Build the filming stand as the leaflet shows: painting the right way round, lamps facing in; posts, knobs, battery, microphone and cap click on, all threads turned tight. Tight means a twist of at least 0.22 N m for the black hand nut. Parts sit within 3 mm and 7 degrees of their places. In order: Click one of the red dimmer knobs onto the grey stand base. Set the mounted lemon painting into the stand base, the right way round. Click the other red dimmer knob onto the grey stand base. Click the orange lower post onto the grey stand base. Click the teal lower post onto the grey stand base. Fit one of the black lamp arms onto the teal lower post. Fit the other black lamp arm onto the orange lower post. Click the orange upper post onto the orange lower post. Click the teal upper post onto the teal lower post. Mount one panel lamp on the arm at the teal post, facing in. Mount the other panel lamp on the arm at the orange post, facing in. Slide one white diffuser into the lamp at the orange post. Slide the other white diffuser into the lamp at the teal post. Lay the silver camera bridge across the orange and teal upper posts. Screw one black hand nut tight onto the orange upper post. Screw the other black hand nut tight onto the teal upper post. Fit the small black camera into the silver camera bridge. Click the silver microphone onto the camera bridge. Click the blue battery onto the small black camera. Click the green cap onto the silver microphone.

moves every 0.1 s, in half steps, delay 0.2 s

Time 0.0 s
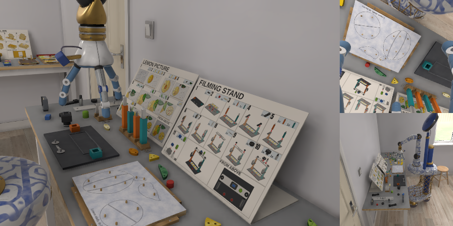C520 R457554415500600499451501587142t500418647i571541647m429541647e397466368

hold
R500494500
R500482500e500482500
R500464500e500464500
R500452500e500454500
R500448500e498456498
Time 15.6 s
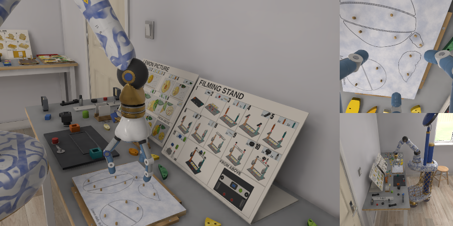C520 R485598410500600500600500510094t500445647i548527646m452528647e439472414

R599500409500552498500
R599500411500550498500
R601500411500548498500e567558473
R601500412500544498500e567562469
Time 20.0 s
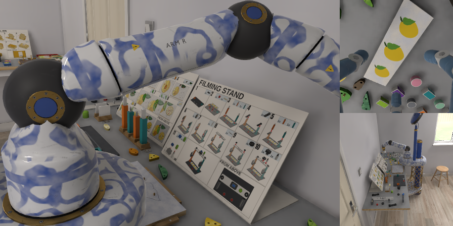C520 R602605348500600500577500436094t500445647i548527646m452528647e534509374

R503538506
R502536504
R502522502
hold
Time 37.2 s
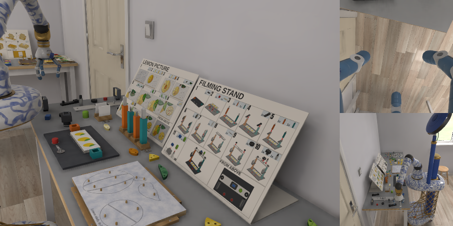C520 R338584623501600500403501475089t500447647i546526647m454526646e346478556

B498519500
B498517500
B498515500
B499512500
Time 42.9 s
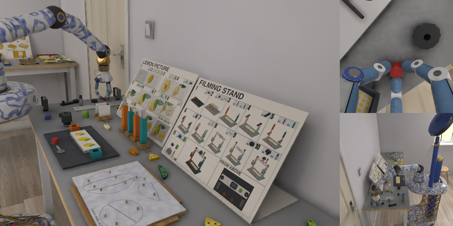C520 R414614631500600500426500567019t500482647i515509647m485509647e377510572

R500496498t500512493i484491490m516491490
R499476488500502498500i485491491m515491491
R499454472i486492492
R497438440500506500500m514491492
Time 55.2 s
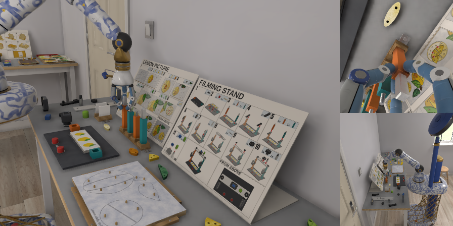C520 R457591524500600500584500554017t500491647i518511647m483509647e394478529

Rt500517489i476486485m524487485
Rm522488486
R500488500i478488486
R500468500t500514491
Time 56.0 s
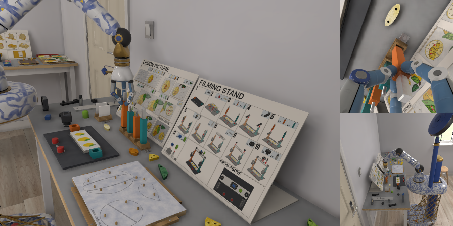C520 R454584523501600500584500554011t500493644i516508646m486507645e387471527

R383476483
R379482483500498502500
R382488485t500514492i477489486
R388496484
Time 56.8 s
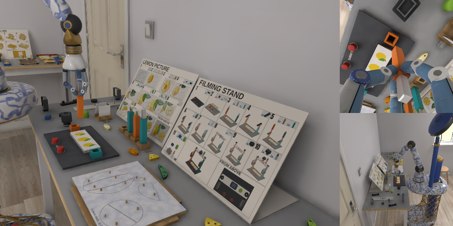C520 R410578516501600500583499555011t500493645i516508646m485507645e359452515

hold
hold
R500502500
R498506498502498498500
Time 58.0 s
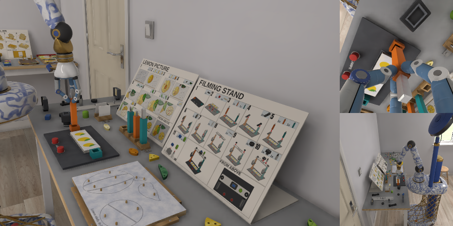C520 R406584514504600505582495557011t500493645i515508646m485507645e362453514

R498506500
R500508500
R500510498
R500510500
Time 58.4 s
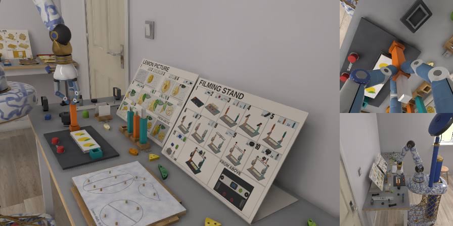C520 R406585514504600505582494557011t500493645i515508646m485507645e363453514

R500510500
R500510500
R500510498
R500510500
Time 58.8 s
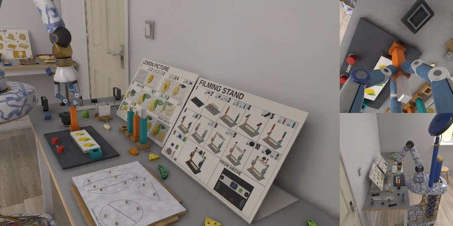C520 R406588514504600505582494557011t500493645i515508646m485507645e366454514

R500510500t500513492i476489485m523489486
R500510500
R500512500
R500512500
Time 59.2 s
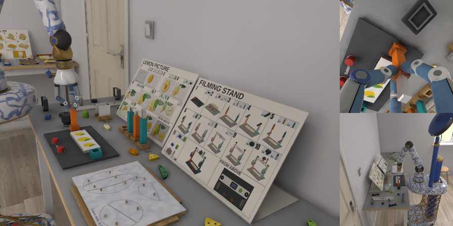C520 R406590514504600505582494557011t500493645i515508646m485507645e368456515

R500514500
R500518500
R500518498t500514492i478488487m522489487
hold
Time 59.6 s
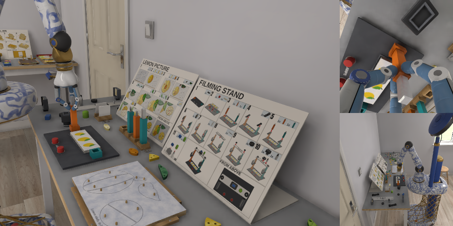C520 R406591514505600505582493557010t500494644i515508645m486507645e369456514

R502500500500500500500
hold
hold
hold
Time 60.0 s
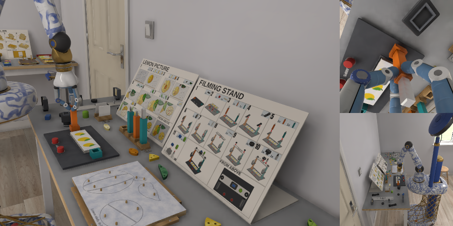C520 R406591514505600506582493557009t500495643i516508645m486506645e369456514

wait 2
R502500500t500510494i481490489m519491489
R502500500498500502500t500504498i491496496m508496496
Rt500499500i501500500m500501500
R502500502500500500500t500499500i501500500m499501500
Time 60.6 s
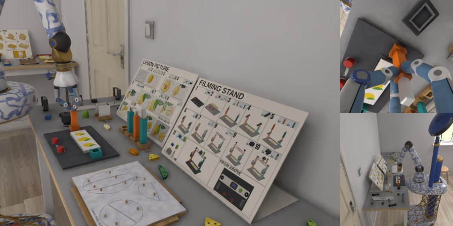C520 R406591514504600505582494557009t500495643i516508646m485506645e369456514

R500500500t500498500i501501500m499501500
R500494500t500498500i501501500m499501500
R502476502t500495500i503503500m497502500
R502452502t500484502i509506500m490507500
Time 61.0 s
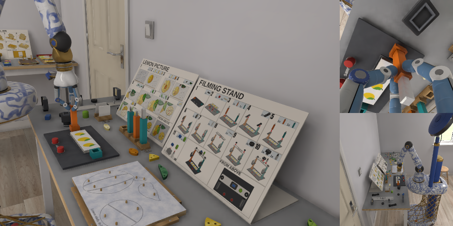C520 R406591514504600505582494557015t500493644i518509646m483508646e368456514

R504430502t500482502i510507500m490507500
R512422497500496500500t500485502i507505500m493505501
R546432483498480500500t500492501i502502500m498502501
R585448469496460500500i498499501
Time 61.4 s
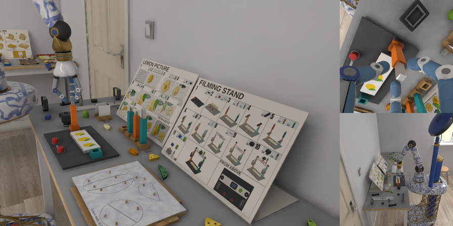C520 R407578514505600506581493558040t500475646i527515646m474514646e356451511

R612468460494442501500
R620482455494430501500t500499500m501500500
R616488455494424499500
R614490457496420498500
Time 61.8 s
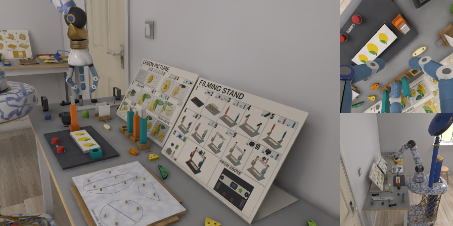C520 R428570507502600504554496584042t500472646i525514647m475514647e366454512

R612492460496420498500
R610492460496420500500
R616492457496420498500e582556479
R618494457496424498500
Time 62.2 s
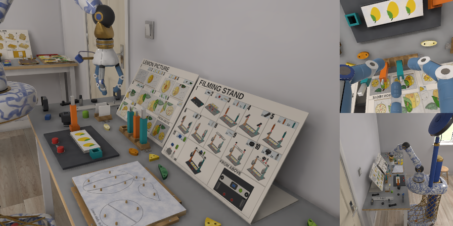C520 R452567498500600502498498600041t500471646i525514647m475514646e384464509

R616502457498432500500
R606512460498444500500
R573528472500466498500
R539538486500486496500
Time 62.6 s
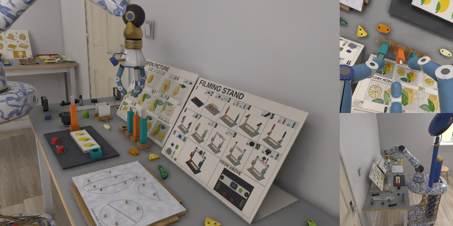C520 R476567489498600500451499587041t500471646i525514647m475514646e402480503

R514526496
R504510500
hold
hold
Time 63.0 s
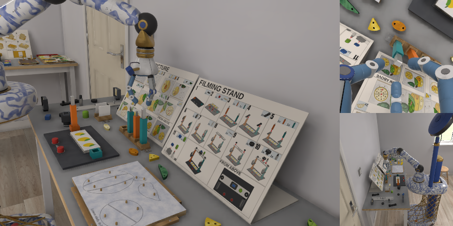C520 R481572488499600499446500584041t500471646i525514647m475514646e406486501

R498522500
R496544500502504498500
R498560500
R498566500
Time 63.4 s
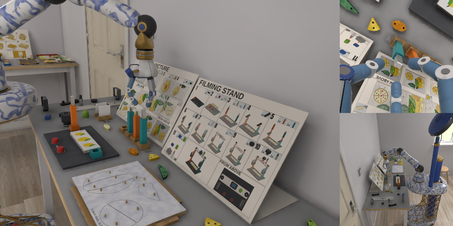C520 R481577488500600500447500585041t500471646i525514647m475514646e407486501

R500562500
R500550500
R500528500
R498510500
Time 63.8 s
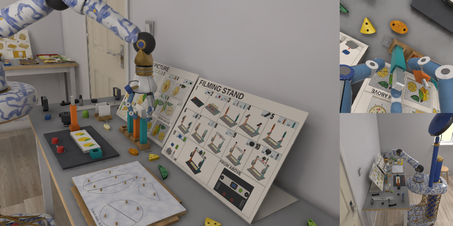C520 R481589488500600500447500585041t500471646i525514647m475514646e410492500

hold
hold
Rt500502500i497498499m502499500
Rt500504500i495497499m504498500
hold
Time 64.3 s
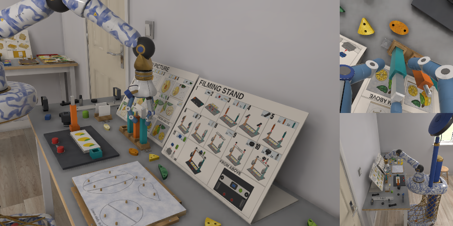C520 R481591488500600500447500585041t500472646i525514647m475514646e410492500

Rt500504500i496498500m504498500
Rt500504500i496498500m504498500
Rt500504500m504498500
Rt500504500i496498500m504498500
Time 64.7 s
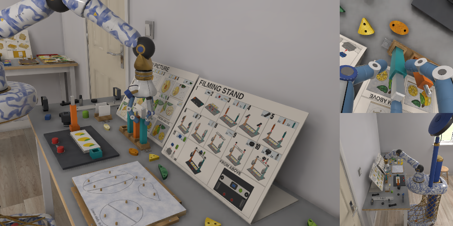C520 R481591488500600500447500585030t500477646i519511646m480512647e410492500

Rt500504500i496498500m504497500
Rt500504500i496498500m504497500
Rt500504500i500501500m500500499
Rt500504501i501501500m500501500
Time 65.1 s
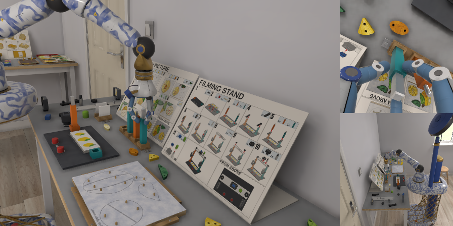C520 R481591488500600500447500585022t500482646i516509647m483509647e410492500

Rt500504501
Rt500504500
Rt500506500
Rt500506500
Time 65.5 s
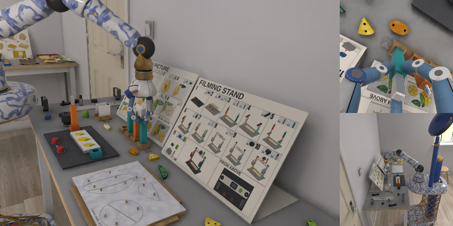C520 R481591488500600500447500585020t500486647i517510647m482510647e410492500

Rt500505500
Rt500506500
Rt500506496i491495496m510494495
Rt500512492i482490490m519489490
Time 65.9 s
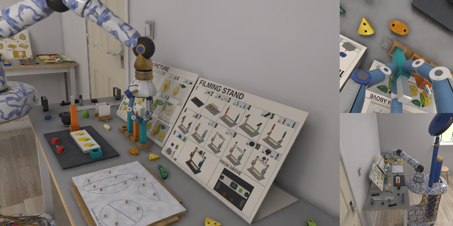C520 R481591488500600500447500585016t500493647i518510647m482510647e410492500

Rt500516488i476486484m525486484
R500496498t500515490i477488486m523488486
R498474496
R487452491
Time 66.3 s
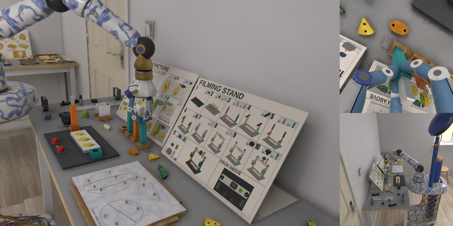C520 R481590488500600500447500585009t500496644i515507645m485508646e410492500

R453444471e464442500
R418448449498498502500
R396460433
R387474428498496502500
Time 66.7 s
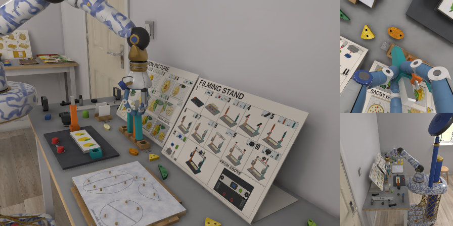C520 R472580482501600500447501585009t500496644i515507645m485508646e402480499

R385488428
R394498435498498504500
R420516450
R455528471498498502500t500513492
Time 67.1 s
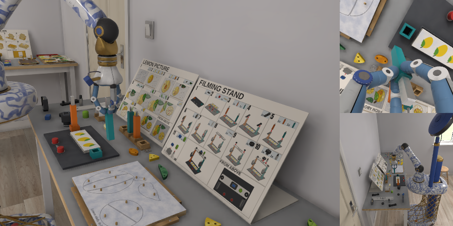C520 R449577467500600499445501584009t500496644i515507645m485508646e389467493

R481522488
R494508497
hold
hold
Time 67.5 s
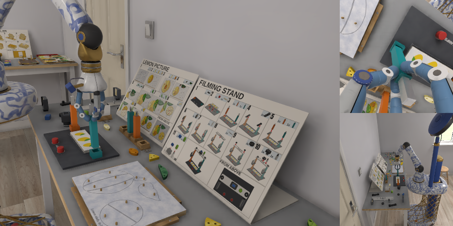C520 R443581463500600498444501583009t500496644i515507645m485508646e388467491

R509502493513504509500
R515504488524504514500
R513502489519504510500
R504500496508502503500
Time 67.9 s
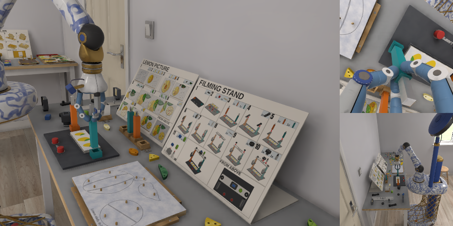C520 R444582462494600506446492584009t500496644i515507645m485508646e391470487

hold
hold
hold
R500504500
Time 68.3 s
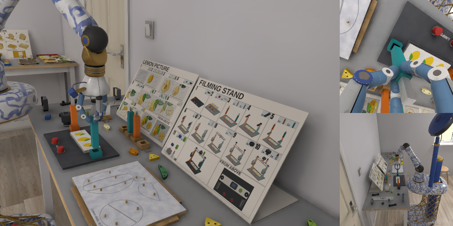C520 R445582462493599510447488584009t500496644i515507645m485508646e392472485

R500508500502498498500
R500510500
R500510500
R500510502
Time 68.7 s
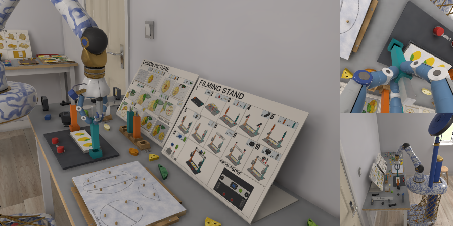C520 R445583461494599511446488583009t500496644i515507645m485508646e392472484

R500508500
R500506500t500512493i477490486m523489486
R500508500
R500510500
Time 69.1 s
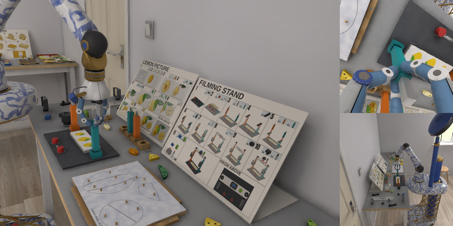C520 R445585462494599511446488583009t500496644i515507645m485508646e393473484

R500510500
R500510500
R500510500
R500510500
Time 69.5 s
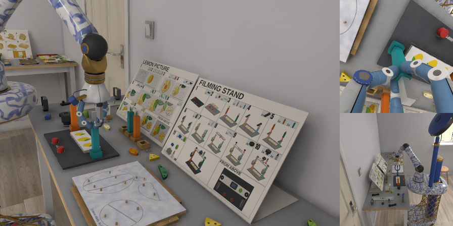C520 R445588462494599511446488583009t500496645i515507645m485508646e394474483

R500510500e507506505
R500512500
R500510500
R498510500
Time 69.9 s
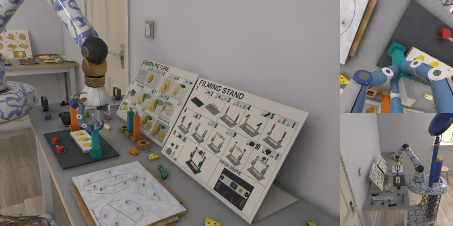C520 R445590462494599511446487583009t500496645i515507645m485508646e395475484

R498512500
R500516500
R500520500
hold
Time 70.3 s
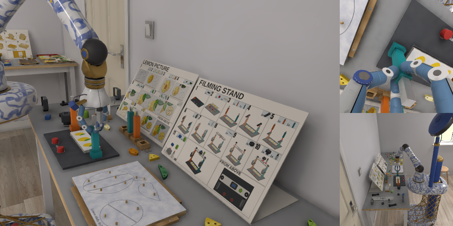C520 R445591461494599511446488583009t500496644i515507645m485508645e396476483

Rt500513491i478489487m522488486
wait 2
R500508502t500506496i488494494m512494494
R500500500t500500501i499500500m500500501
R500500500t500499500i500501500m499501500
Rt500498500i501501500m499501500
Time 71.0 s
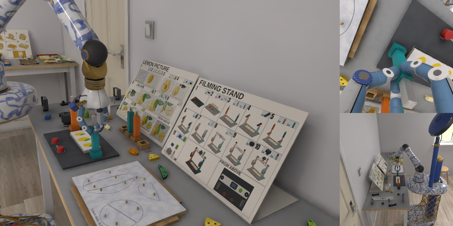C520 R445591461494599511446487583009t500497643i515507645m485508645e396476483

R500500500t500498500i501501500m499501500
R500496500t500497500i502501500m498501500
R500474500t500485501i508506500m492505500
R500450502t500478502i514510500m487508500
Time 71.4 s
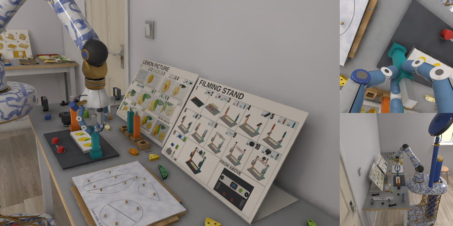C520 R445591461494599511446488583014t500494644i518509646m483509646e396476483

R499424508500496498500t500479502i512508501
R494412523500490498500t500487502i507505501m494505501
R480418557500476498500t500494501i501501501m499501501
R466434590500464496500i498499500m502499500
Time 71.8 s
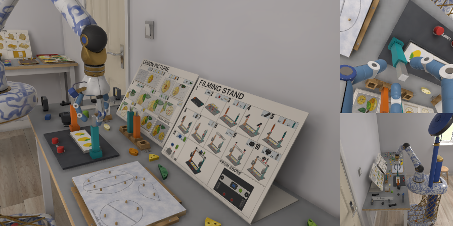C520 R445577463495599510443489582048t500471646i530517646m471516646e389468486

R454456612500460496500i497498500m502499500
R447474620500460498500t500499500
R443490623500460498500
R441500623502462498500
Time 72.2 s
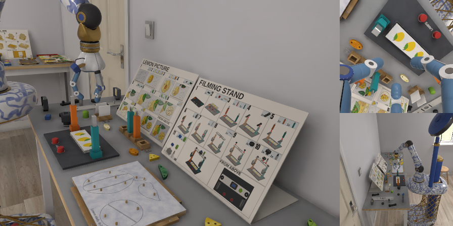C520 R435566484496600507423492563047t500469647i528516646m473516646e374457496

R441508625502462498500
R443512621502464498500
R443516623500462498500
R443518625500462498500
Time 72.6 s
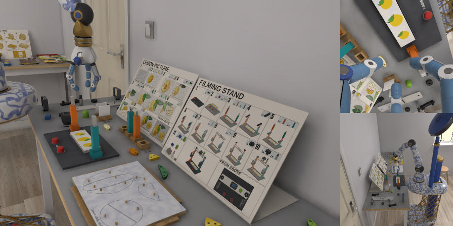C520 R423568510497600506408495540047t500468647i527515646m473516646e364453502

R445522625502462498500
R447524622502462500500
R447528620500462500500
R449530622500462498500
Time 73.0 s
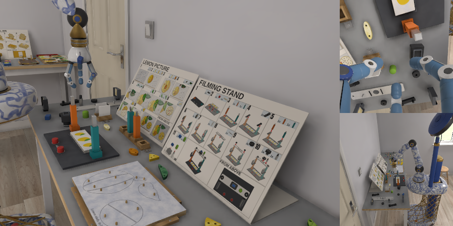C520 R411572535497600504401497513047t500468647i527515646m473516646e361452509

R451534622502462498500
R451536622502462498500e523520564
R453538622500462498500
R453538622500462498500
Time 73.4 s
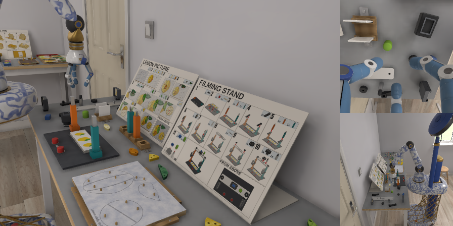C520 R400579560498600502401498484047t500468647i527515646m473516646e365455520

R455538620502462498500
R457540619502462498500
R457542621500462498500
R459544621500464498500
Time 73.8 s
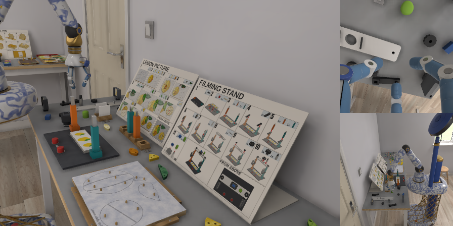C520 R390587586499600501410499457047t500468647i527515646m473516646e370463537

R464548615500464498500
R469550606500462500500e501568578
R478548577502470500500e499558561
R489540543502482498500e502540538
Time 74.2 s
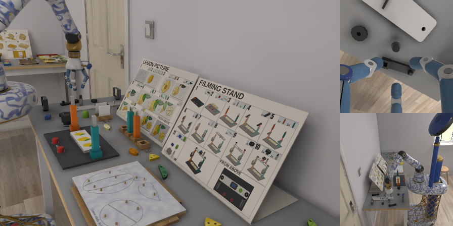C520 R381596610499600499424498435047t500468647i527515646m473516646e371477554

R498524516e504520518
Re502506504
hold
hold
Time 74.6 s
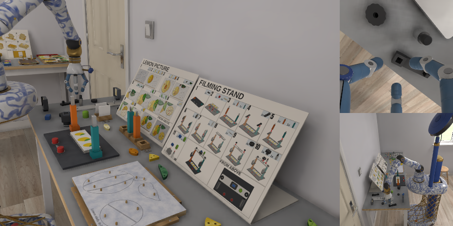C520 R380602616500600499430499429047t500468647i527515646m473516646e371483560

R500524498
R498548496502498500500
R498556496
R498552496
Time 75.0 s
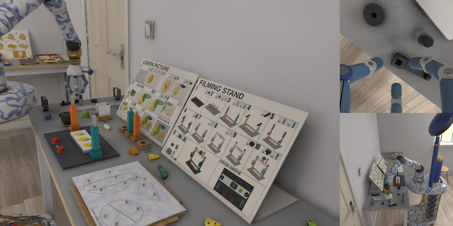C520 R379607615500600500430500428047t500468647i527515646m473516646e372485561

R500532498
R500512500
hold
hold
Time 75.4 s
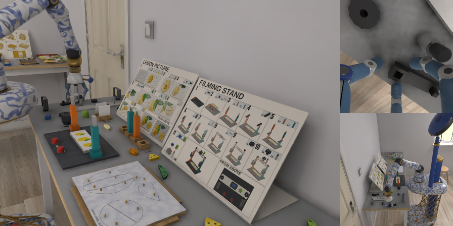C520 R379614615500600500430500428047t500468647i527515646m473516646e373490564

Rt500506500i495498500m504497500
Rt500511500i491495500m509495500
Rt500512500i490494500m510494500
Rt500512500i490494500m510494500
Rt500505500i496498500m504498500
